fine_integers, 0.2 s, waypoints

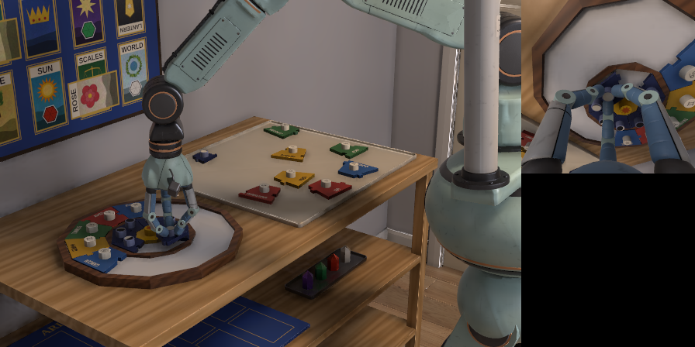R 440 407 51, 0 0 -100, 92 38 0, 15, tips 0 -15 146, 12 7 146, -15 8 146. Base. Camera -548 1357 707, 58 -72 -37, -78 -62 -1
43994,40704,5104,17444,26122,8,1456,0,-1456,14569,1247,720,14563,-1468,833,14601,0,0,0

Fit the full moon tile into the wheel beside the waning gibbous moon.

43913,40694,3748,17860,25759,98,12,0,-744,14264,279,264,14063,-425,270,14080,0,43,0
